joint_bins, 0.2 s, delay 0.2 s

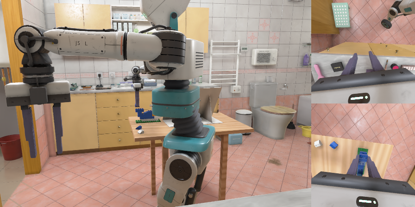R joints 78 64 -86 79 -94 82 -17, 494 -452 141, 1 0 -100, 54 -84 1, 30. L joints 81 122 -78 96 95 -94 -71, 168 661 261, 0 0 -100, -71 -70 0, 46. Torso joints 386. Base. Camera -278 1032 475, 38 -90 -19, -92 -38 -1

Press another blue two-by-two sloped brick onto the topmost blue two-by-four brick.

125 128 127 127 127 124 128 0 128 128 128 128 128 128 128 92 128 128 128 128
